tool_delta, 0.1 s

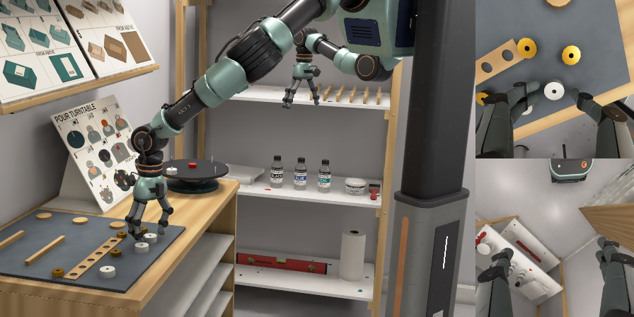R 243 368 2284, 0 100 0, -79 0 -61, 126, tips 0 -75 146, 12 74 147, -12 74 147. L -195 564 1460, 0 100 1, 69 -1 72, 47, tips 0 33 145, 12 -31 147, -12 -32 147. Base. Camera 595, 1 25 97, 100 -3 0

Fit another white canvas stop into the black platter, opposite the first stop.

R500500500500500500500 L500500507501499500491t500495500i500505500m500505500 B500500500
